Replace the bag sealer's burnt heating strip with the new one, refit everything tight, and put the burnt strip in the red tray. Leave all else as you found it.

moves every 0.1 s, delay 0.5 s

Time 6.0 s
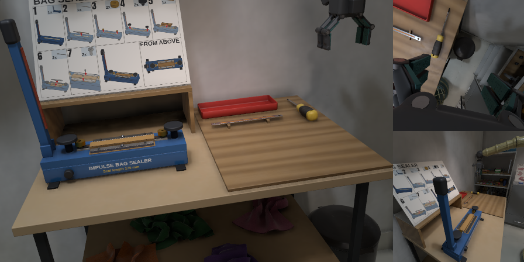C524 R604556513499600500597500525112e633476398

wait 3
Re500495501
R500501500e500491502
Re499489502
Re499489502
Re499487503
Re499485503
Re499484503
Re499484504
Re499484504
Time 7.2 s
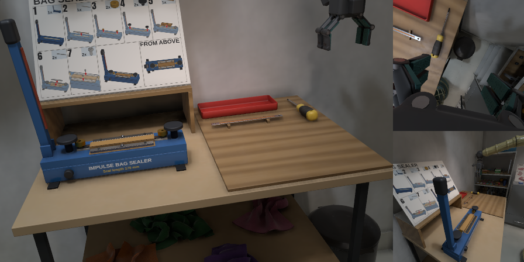C524 R604557513499600500597500525112e633473398

Re499484505
Re499484505
Re499484505
Re499485504
Re499487504
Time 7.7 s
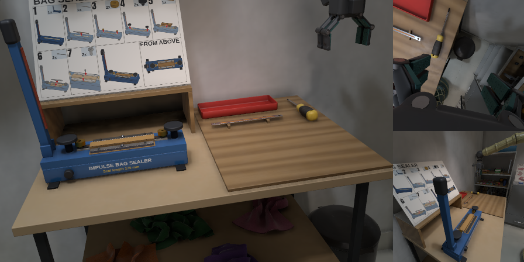C524 R604557513499600500597500525112e632465400

Re499488504
R500499500e499489504
Re499491503
Re499493502
hold
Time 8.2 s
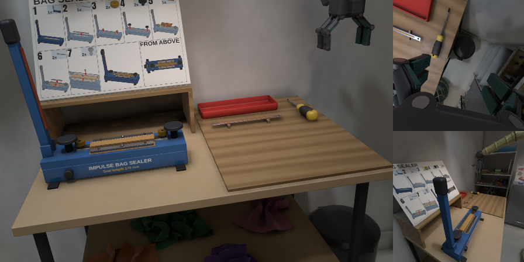C524 R604557513499600500597500525112e631457403

hold
hold
hold
hold
R501499499
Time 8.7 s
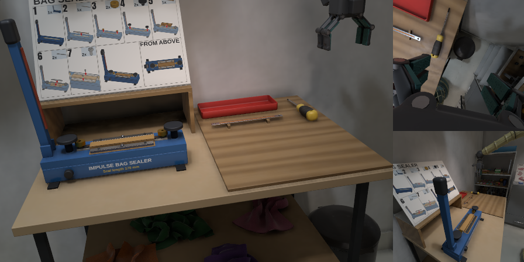C524 R604557513499600500597500525112e631451405

R502499499 B501500502
R503499498 B502500504
R504500498500501500500 B502500505
R506500497 B503500507
R509499496500501500500 B504500509
R511499496500501500500 B504500510
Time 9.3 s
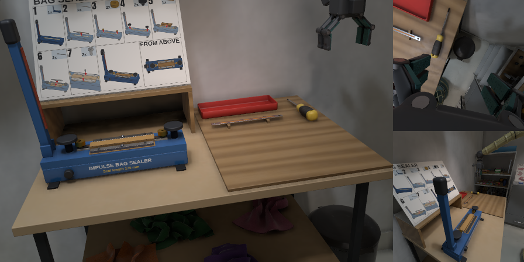C524 R604557513499600500597500525112e631451405

R514500495500502500500 B504500511
R517500494500502500500 B505500513
R519499494500502500500 B506500514
R521499495500502499500 B507500515
R524500494500503499500 B507500517
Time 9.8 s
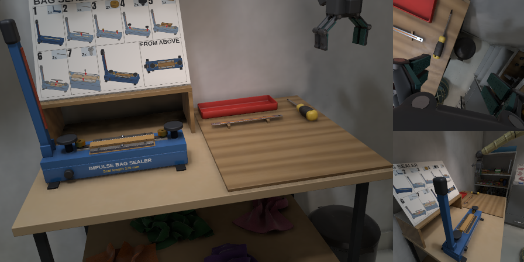C524 R602557513499600500597501526112e629449406

R526500493500503500500 B508500518
R528499492500503500500 B508500519
R531499492500504500500 B509500520
R532500491499504500500 B509500520
R534499492499504500500 B509500521
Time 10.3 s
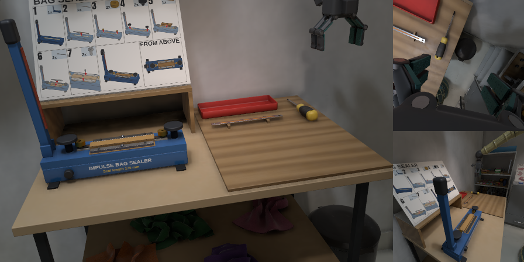C524 R599556513500600501596500527112e627446408

R535500491500504499500 B509500522
R536499491500504499500 B510500523
R536499491500504500500 B510500524
R538500491500504500500 B510500524
R540500490500505500500 B511500524
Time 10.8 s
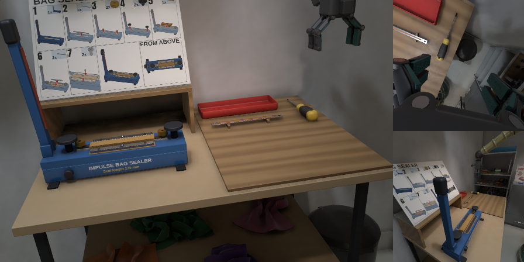C524 R597557513499600500596501528112e626441410

R540499490500505500500 B511500524
R540500491499505499500 B510500524
R541499491500504499500 B510500524
R541499491500504500500 B510500524
R540500491500505500500 B510500524
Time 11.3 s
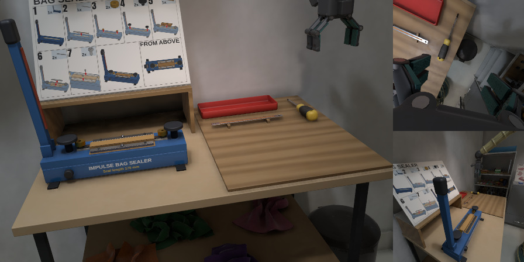C524 R596557513499600501596501528112e624435413

R540500491500505499500 B510500524
R540499491499505499500 B510500523
R539499491499505499500 B510500522
R539500491500505500500 B510500522
R537500492500504500500 B509500521
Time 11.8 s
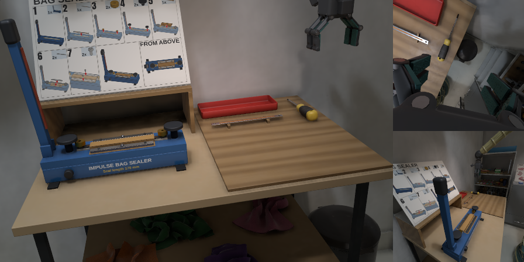C524 R596557513499600501596501529112e622430416

R536499492500504499500 B508500520
R535499492500504499500 B508500519
R533499493500504500500 B508500518
R531500494500504500500 B508500517
R530500494500504499500 B507500515
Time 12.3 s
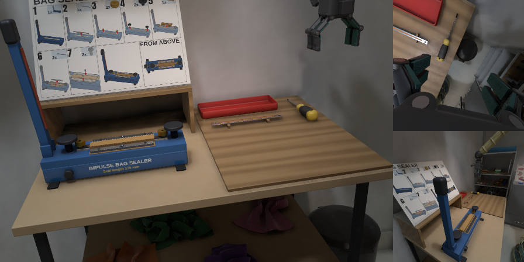C524 R597557514499600500596501528112e620427419

R528499494500503499500 B506500514
R526499493500503500500 B505500513
R524499495500503500500 B505500512
R521500496500503499500 B505500510
R518500496 B504500508
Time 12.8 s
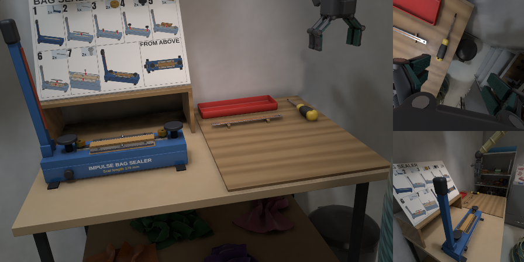C524 R598557514499600501596501527112e619424421

R516500496500502500500 B503500507
R515499496 B502500505
R511500498499501500500 B501500504
R508500499499501499500
R506499499500501499500
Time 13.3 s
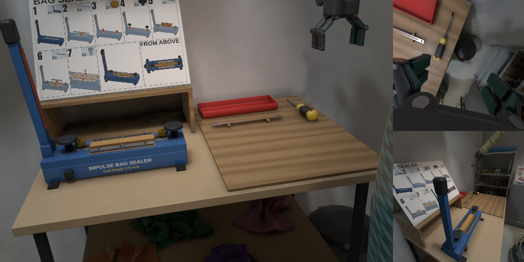C524 R600557514499600501596500526112e618422421

R505499499501501500500
R504499499
hold
hold
hold
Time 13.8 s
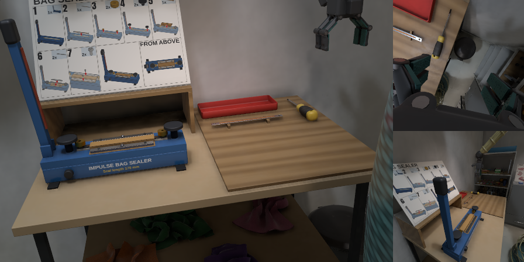C524 R603557514500600500597500525112e619422422

R495504497500501500460
R490510495500501500460
R482518492500502500460
R475525489500504500461
R470530487500504500500
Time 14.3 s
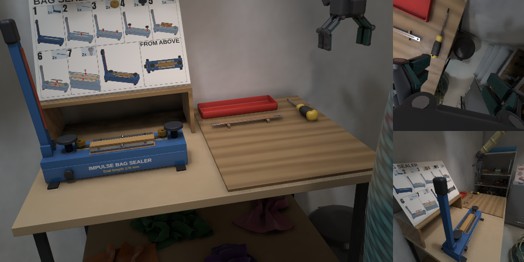C524 R605557514499600501597500525112e620422421

R467532485500504500500
R468531486500504500500
R472527487500504500500
R480519491500503500500
R488512494
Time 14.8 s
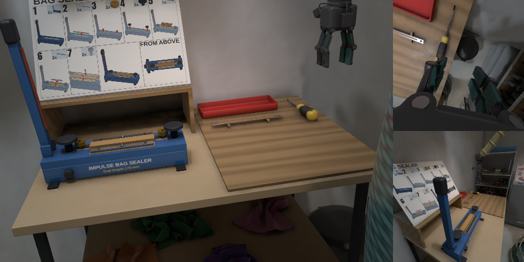C524 R596566510500600500598500520060e613423424

R494505496
hold
hold
hold
R500500500
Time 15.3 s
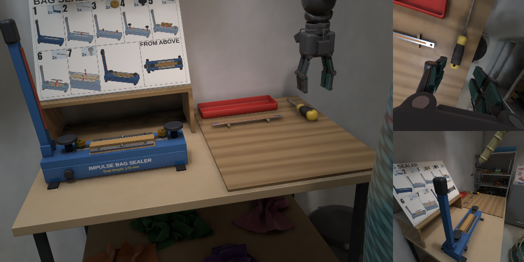C524 R581580503500600500599500514060e599428429

hold
R500500500500500500496
R499504502
R498510505
R498518509500499500500
R497525512
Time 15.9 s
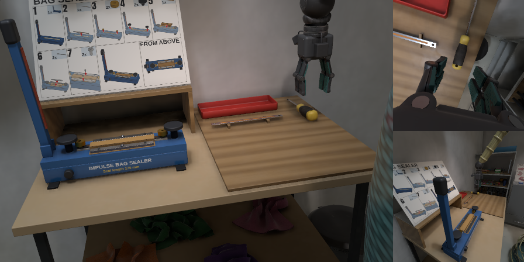C524 R581581503500600500599500514060e598428430

R497528511500499500500
R498527508500499500500
R499523504
R500518502
R500514500
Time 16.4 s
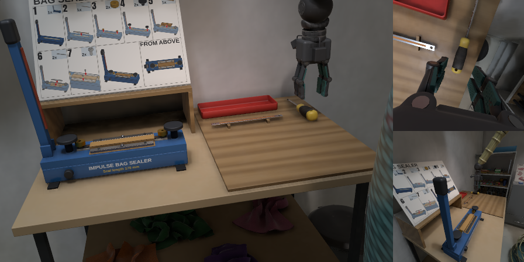C524 R580586505500600500599500514056e597431434

R499510499
R499507499
R500504499
hold
hold
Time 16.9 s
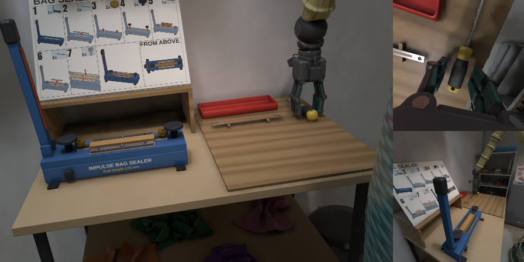C524 R579600509500600500599500515056e594440445

R500500500
R500498500
R500495500
R500494499
R500496499
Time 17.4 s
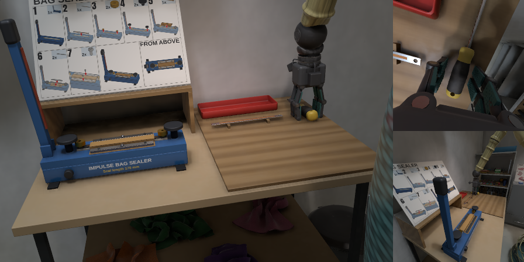C524 R579603509500600500599500516056e594442447

hold
R499499500500499500460
R499499500500499500460
R500499499500500500460
R500500499500500500467
hold
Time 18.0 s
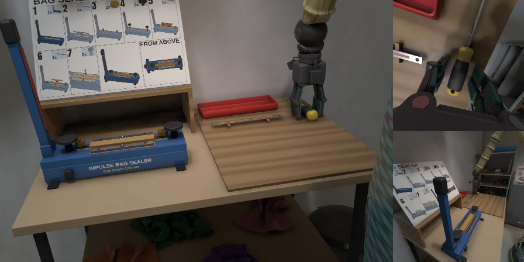C524 R579601509500600500599500516056e594441446

hold
R500493500
R500485500499501500500
R498473497497503500500
R495463494494505501500
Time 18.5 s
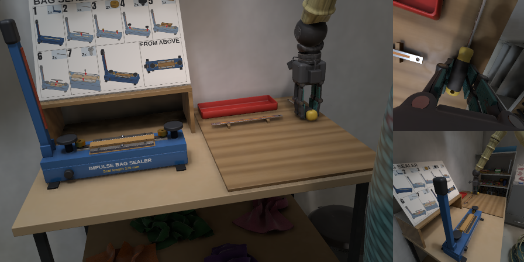C524 R579601509500600500599500516032e594441446

R489458487486512501500
R483458481477518502500
R476460476470520504500
R472464471466520506500
R468468467463519509500
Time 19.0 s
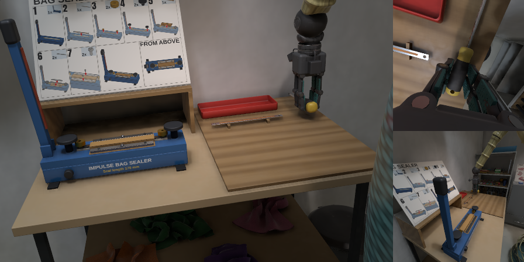C524 R579593508500600497599501513032e595437442

R465471464462516512500
R463474463460514514500
R464477463460512514500
R465485465461509515500
R466496467462507516500
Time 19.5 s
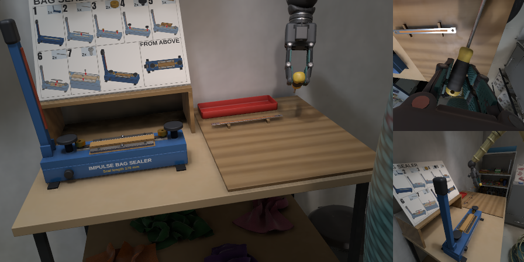C524 R567571495485587452597505478032e600435440

R469508470464504516500
R473516473467503517500
R479518478474503514500
R485517484482503510500
R491514490490502505500
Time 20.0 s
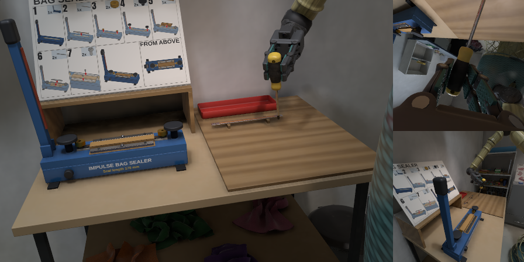C524 R547560475456529415589502455032e614448456

R497512496
R500508499
R500504499500500501500
R499502499
R499502499
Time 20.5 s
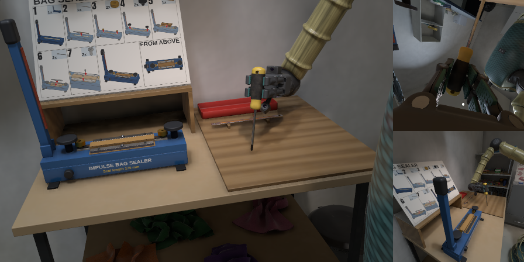C524 R536568463452475416587500451032e617477477

hold
hold
R499501499504500497500
R499501499508500495500e494482491
R500501499515500491500
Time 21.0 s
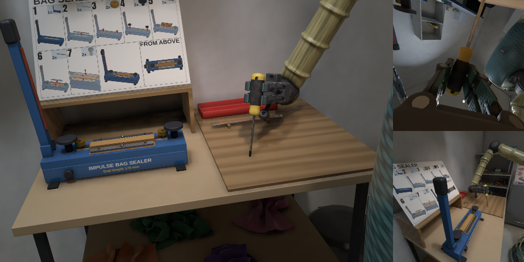C524 R535571463452473416587500450032e616482480

R500502500521500488500
R500502500525500487500
R499502500527501486500
R499502500526501485500e476448458
R499503499526500484500
R499504499526500484500
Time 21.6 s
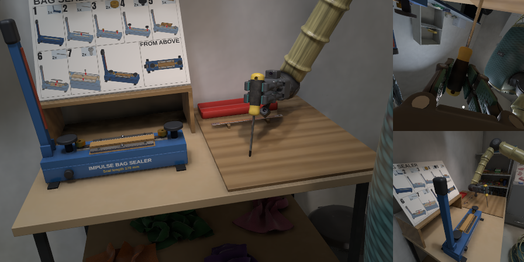C524 R535570462451484414587499451032e614475476

R499505499526500485500
R499506498526500485500
R498506497527500484500
R498506496526500484500
R498507496526500484500
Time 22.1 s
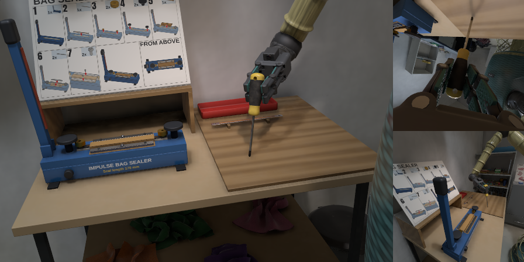C524 R535569463453533418587500450031e605450457

R498508497525500485500
R498508496522500487500e452488441
R498509496517500489500e460494454
R499509497512500492500e472499469
Re482502484
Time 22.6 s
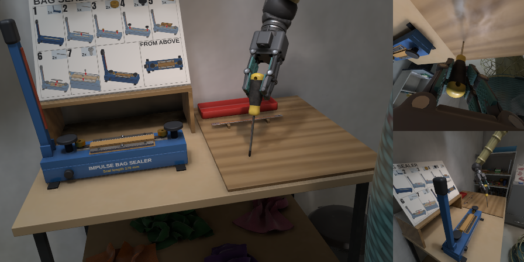C524 R535567463467576444587500450032e588429428

R500509498502500498500
hold
hold
R499505497
R499501497
